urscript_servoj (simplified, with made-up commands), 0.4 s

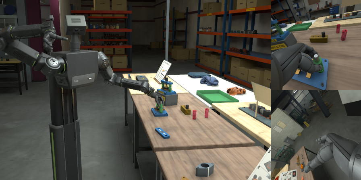R joints 43 131 0 138 -98 68 -9, 381 -365 642, 96 14 -23, 6 -95 -30, 81, tips 13 -10 103, 18 89 104, 3 90 105, -11 90 102, -24 88 86. L joints -38 42 36 96 25 -44 82, 321 638 93, 46 -7 -89, -17 -99 -1, 22, tips 11 -21 105, 20 -55 105, 5 -56 106, -8 -36 47, -18 -35 43. Torso joints 873. Base. Camera 1457 -1140 714, -60 76 -23, 78 62 0
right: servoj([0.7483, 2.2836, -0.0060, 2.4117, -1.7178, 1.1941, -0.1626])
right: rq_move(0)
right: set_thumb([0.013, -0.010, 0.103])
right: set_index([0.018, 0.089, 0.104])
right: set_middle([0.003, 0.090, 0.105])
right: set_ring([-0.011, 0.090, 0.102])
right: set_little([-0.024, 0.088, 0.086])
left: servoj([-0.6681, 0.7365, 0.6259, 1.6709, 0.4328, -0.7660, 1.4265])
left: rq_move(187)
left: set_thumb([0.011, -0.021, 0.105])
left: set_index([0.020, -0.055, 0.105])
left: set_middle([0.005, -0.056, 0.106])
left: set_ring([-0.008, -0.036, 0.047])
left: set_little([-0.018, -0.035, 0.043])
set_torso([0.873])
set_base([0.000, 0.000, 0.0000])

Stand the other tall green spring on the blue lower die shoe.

right: servoj([0.7491, 2.2837, -0.0066, 2.4113, -1.7176, 1.1941, -0.1634])
left: servoj([-0.6619, 0.7323, 0.6174, 1.6612, 0.4257, -0.7569, 1.4267])
left: rq_move(234)
left: set_thumb([0.014, -0.043, 0.098])
left: set_index([0.018, -0.044, 0.101])
left: set_middle([0.005, -0.044, 0.102])
left: set_ring([-0.009, -0.036, 0.047])
left: set_little([-0.018, -0.035, 0.042])
